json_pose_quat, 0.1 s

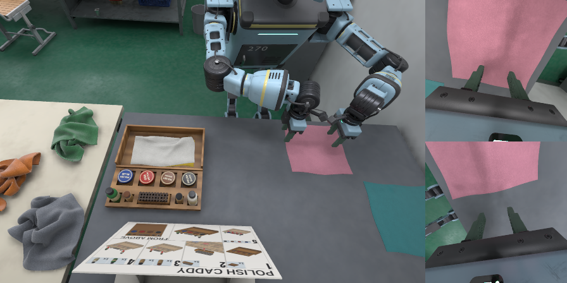R 546 -2 91, 0 0 -100, 99 -11 0, 49. L 567 198 71, 1 -1 -100, -100 9 -1, 52. Base. Camera 1008 -364 770, -54 8 -84, 8 100 4
{"right": {"position": [0.546, -0.002, 0.091], "rotation": [0.003, 0.746, 0.666, -0.001], "gripper": 0.049}, "left": {"position": [0.567, 0.198, 0.071], "rotation": [0.000, -0.673, 0.739, -0.007], "gripper": 0.052}, "base": [0.000, 0.000, 0.000]}

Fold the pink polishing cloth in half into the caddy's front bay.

{"right": {"position": [0.551, 0.032, 0.083], "rotation": [0.003, 0.746, 0.666, 0.001]}, "left": {"position": [0.569, 0.231, 0.073], "rotation": [0.002, -0.673, 0.740, -0.003], "gripper": 0.050}}
